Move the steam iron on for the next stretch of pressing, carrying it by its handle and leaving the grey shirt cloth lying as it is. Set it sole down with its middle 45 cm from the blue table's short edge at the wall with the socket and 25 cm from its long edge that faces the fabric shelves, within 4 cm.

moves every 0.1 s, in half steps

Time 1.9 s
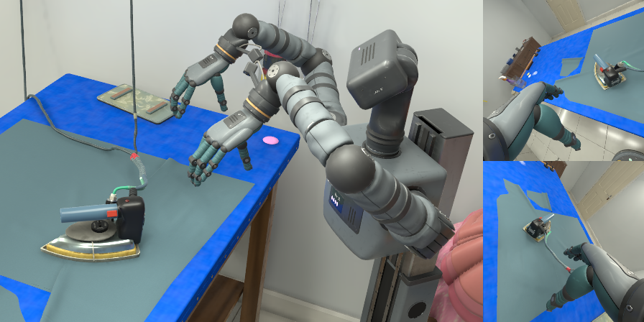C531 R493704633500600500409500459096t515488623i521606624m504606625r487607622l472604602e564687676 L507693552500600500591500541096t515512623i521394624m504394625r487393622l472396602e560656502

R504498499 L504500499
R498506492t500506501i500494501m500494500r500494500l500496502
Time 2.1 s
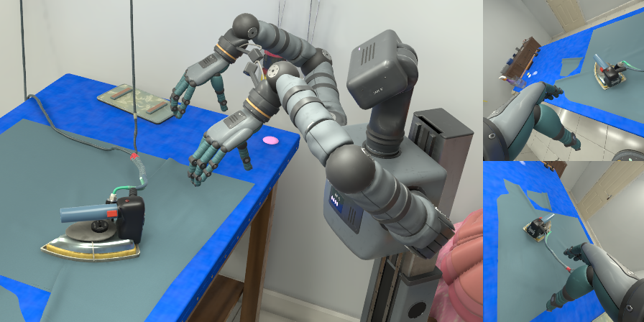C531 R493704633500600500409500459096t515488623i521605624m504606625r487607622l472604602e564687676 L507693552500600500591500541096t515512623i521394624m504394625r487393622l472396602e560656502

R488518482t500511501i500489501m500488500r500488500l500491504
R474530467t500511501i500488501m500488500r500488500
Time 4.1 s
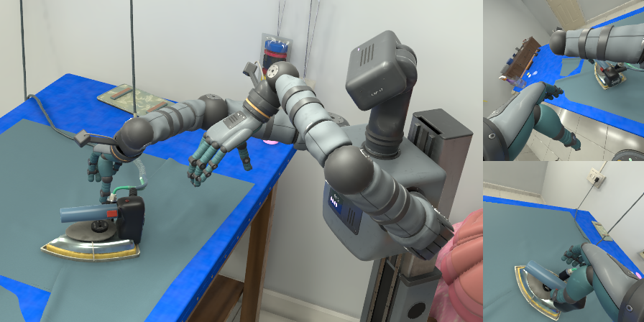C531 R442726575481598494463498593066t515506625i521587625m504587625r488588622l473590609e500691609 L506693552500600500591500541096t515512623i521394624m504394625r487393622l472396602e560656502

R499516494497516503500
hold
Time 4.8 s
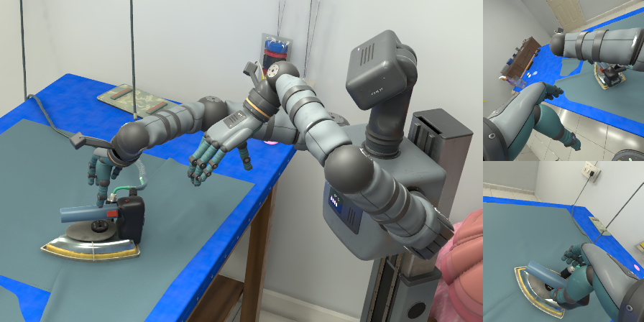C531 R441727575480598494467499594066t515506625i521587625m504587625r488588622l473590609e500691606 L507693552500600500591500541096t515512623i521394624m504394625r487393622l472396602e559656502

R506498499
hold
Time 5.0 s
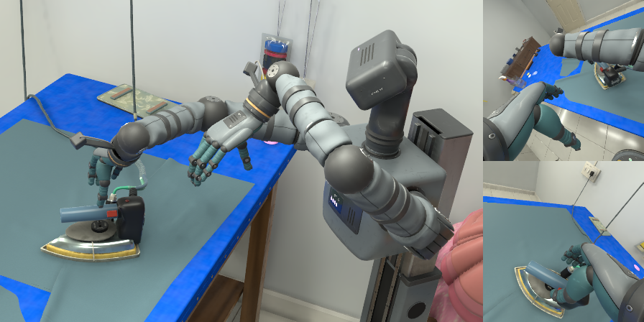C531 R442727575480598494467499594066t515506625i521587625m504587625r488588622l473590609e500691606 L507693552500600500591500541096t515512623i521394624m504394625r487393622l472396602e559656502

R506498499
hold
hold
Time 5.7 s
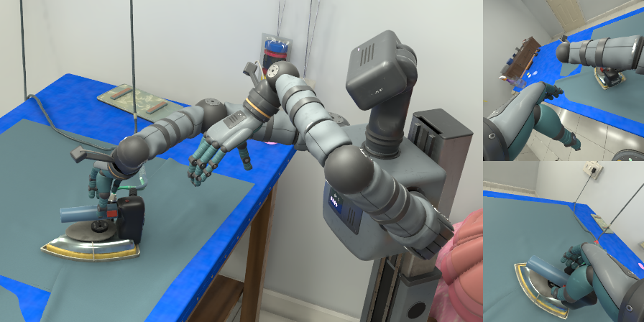C531 R441736575481598494467499594050t515514625i521579625m504579626r488579622l473581609e500693607 L507693552500600500591500541096t515512623i521394624m504394625r487393622l472396602e559656502

R502544502t500511500i500488500m500488500r500488500l499490500
R504534499t500510500i500488500m500488500r500488500l500489500
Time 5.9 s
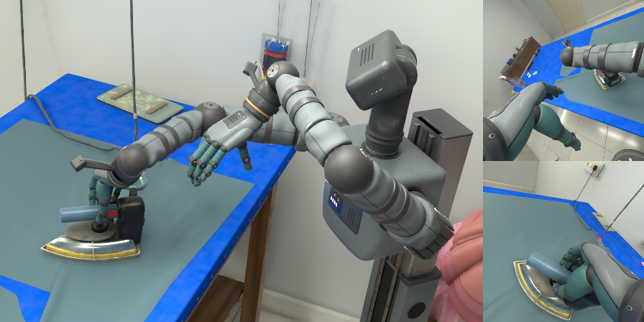C531 R441741575480598494467499594038t515519625i521572625m504572626r488573622l472575610e500696608 L507693552500600500591500541096t515512623i521394624m504394625r487393622l472396602e559656502

R504522499t500510500i500488500m500488500r500488500l500489500
R504512499t500510500i500488500m500487500r500488500l500489500
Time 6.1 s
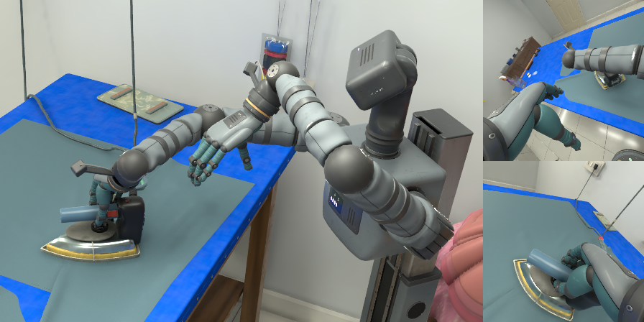C531 R441743575480598494467499594025t515525625i521566626m504564626r488565622l473568609e500697608 L507693552500600500591500541096t515512623i521394624m504394625r487393622l472396602e559656502

R504504499t500511500i500501500m500494500r500494500l500495500
Rt500501499i500500499r500494500l500494500
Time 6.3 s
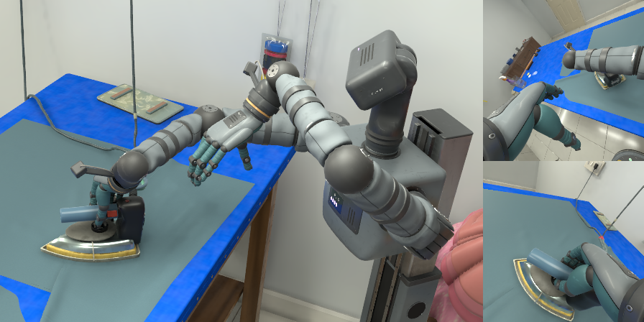C531 R441743575480598494467499594020t515528625i521565626m504561626r488561622l472564610e499698608 L507693552500600500591500541096t515512623i521394624m504394625r487393622l472396602e560656502

Rt501512496i499491497m500498498r500496500l500494500
R504498499t502523491i499482495m500494497r500496498l500498499
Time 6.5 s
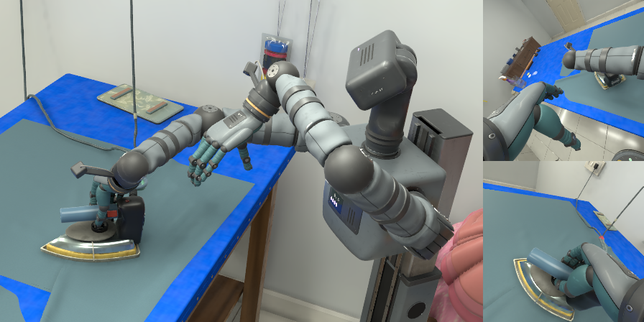C531 R441744575481598494466499594018t515528624i521563625m504560625r487558622l472562610e499698608 L506693552500600500591500541096t515512623i521394624m504394625r487393622l472396602e560656502

Rt504533486i499480493m500492496r501495498l501496499
R504496499498502502500r501495498l502496499
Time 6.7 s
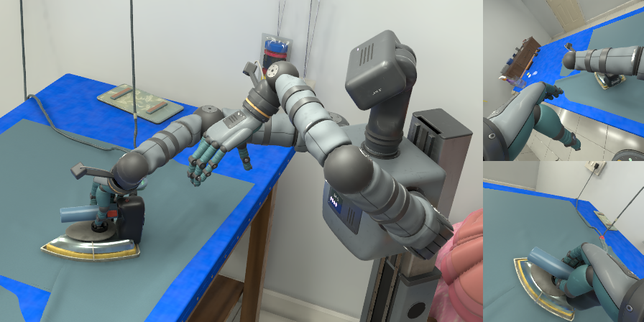C531 R441744575481598494466499594014t516531623i520562625m504558624r488557621l472563609e499698608 L506693552500600500591500541096t515512623i521394624m504394625r487393622l472396602e560656502

Ri499481493m501493497r500497499l501497499
Rt503529488r500497499l501496499
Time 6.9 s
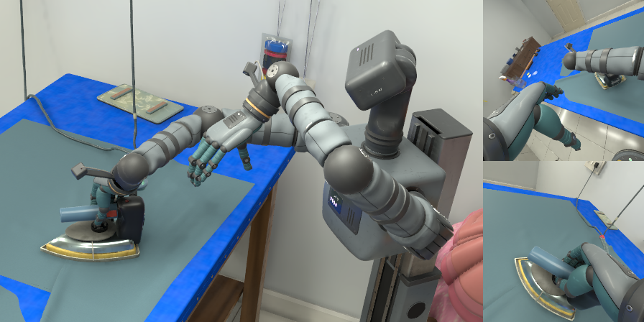C531 R441744575480598494467499594012t516532623i520562625m504557624r488556621l472562609e499698608 L506693552500600500591500541096t515512623i521394624m504394625r487393622l472396602e560656502

R504490501i500480493r500497499
hold
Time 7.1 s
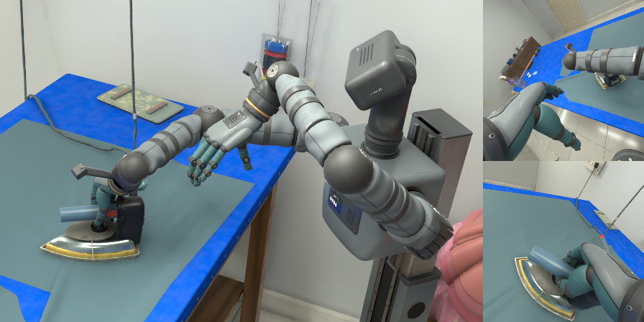C531 R441744575480598494467499594012t516532623i520562625m505557624r488556621l472562609e499698608 L506693552500600500591500541096t515512623i521394624m504394625r487393622l472396602e560656502

hold
hold
R504484499
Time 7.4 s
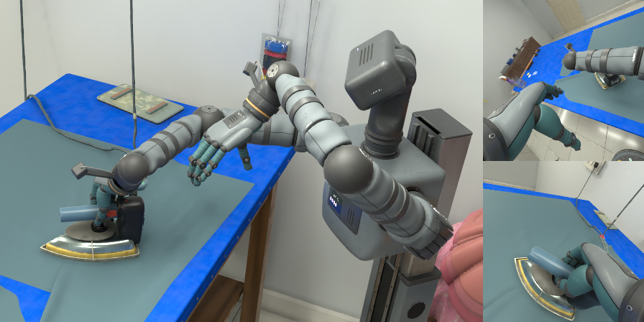C531 R441744575480598494467499594013t516532623i521562626m505557624r488556621l472562609e499698608 L506693552500600500591500541096t515512623i521394624m504394625r487393622l472396602e560656502

R504476499
R504462499
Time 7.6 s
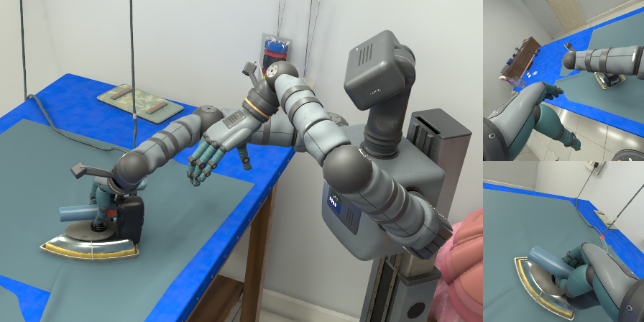C531 R441744575480598494467499594013t516532623i521562626m505558625r488556621l472563609e499698608 L506693552501600500591500541096t515512623i521394624m504394625r487393622l472396602e560656502

R504448501
R508442500
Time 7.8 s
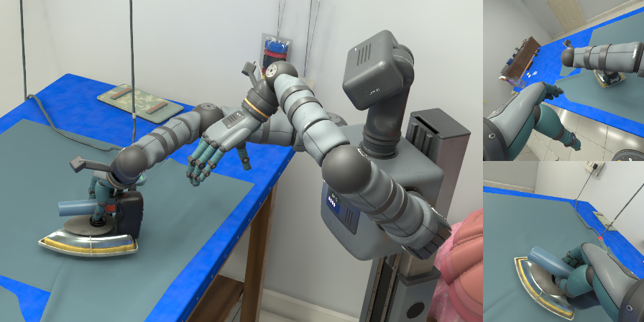C531 R441740575480598494467499594012t516532623i521562626m505557624r488556621l472562609e500697608 L506693552501600500591500541096t515512623i521394624m504394625r487393622l472396602e560656502

R510448500
R508448498i499482493r500497499l501497499
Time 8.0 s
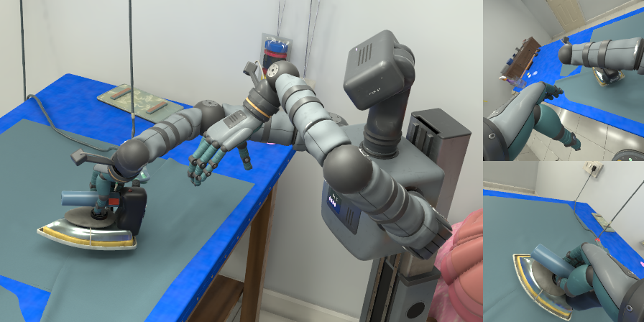C531 R441736575480598494467499594008t516534623i521559625m505555624r488556621l472563609e500695608 L507693552500600500591500541096t515512623i521394624m504394625r487393622l472396602e560656502

hold
hold
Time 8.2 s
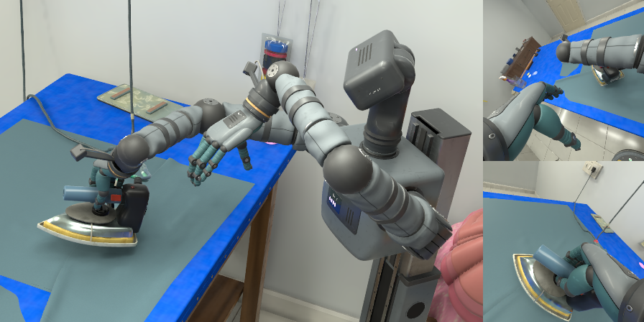C531 R441734575480598494467499594007t516534623i522559625m505555623r487556621l471563609e500694608 L506693552500600500591500541096t515512623i521394624m504394625r487393622l472396602e560656502

R506484501
hold
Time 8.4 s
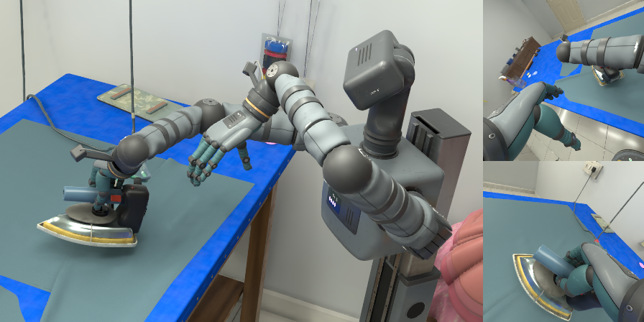C531 R441734575480598494467499594007t516534623i522559625m505555623r487556621l471563609e500694608 L506693552500600500591500541096t515512623i521394624m504394625r487393622l472396602e560656502

hold
R508480500
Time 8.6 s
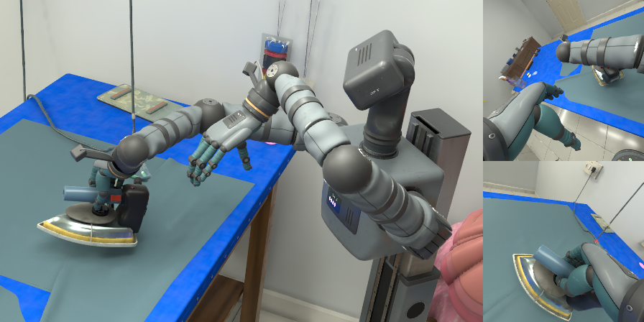C531 R441734575480598494467499594007t516534623i522559625m505555623r487556621l471563609e500694608 L506693552500600500591500541096t515512623i521394624m504394625r487393622l472396602e560656502

R508478500
hold
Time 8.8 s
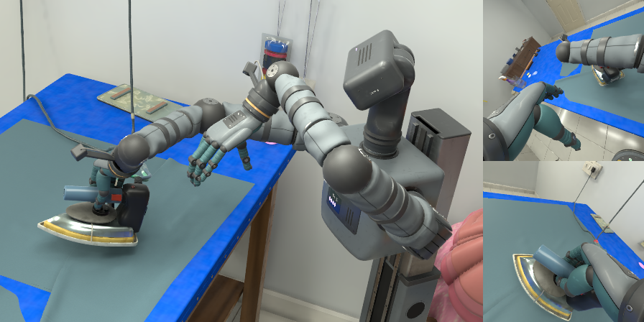C531 R441734575480598494467499594007t516534623i522559625m505555623r487556621l471563609e500694608 L506693552500600500591500541096t515512623i521394624m504394625r487393622l472396602e560656502

hold
hold
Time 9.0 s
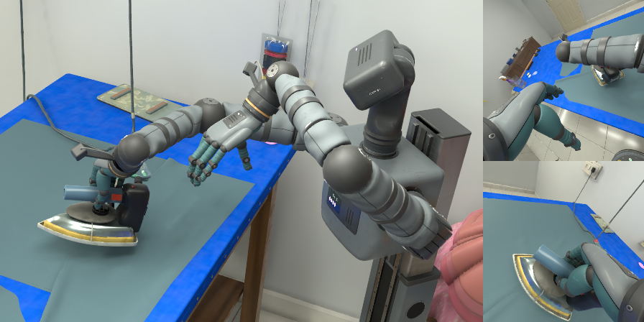C531 R441734575480598494467499594007t516534623i522559625m505555623r487556621l471563609e500693608 L506693552500600500591500541096t515512623i521394624m504394625r487393622l472396602e560656502

R511480512502498500500
R518476525502496500500e501490524
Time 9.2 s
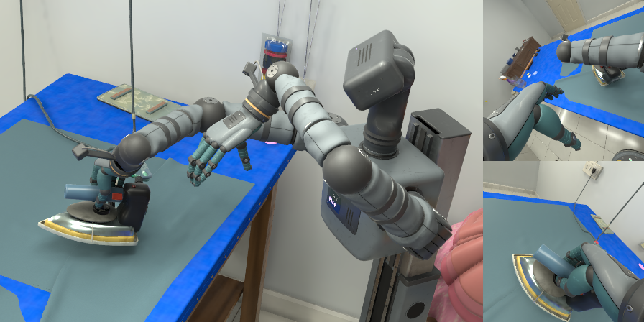C531 R442733576480598494466499594007t516534623i522559625m505555623r487556621l471563609e500693609 L506693552500600500591500541096t515512623i521394624m504394625r487393622l472396602e560656502

R525472542500494500500e504478548
R532470554500490500500e513462567
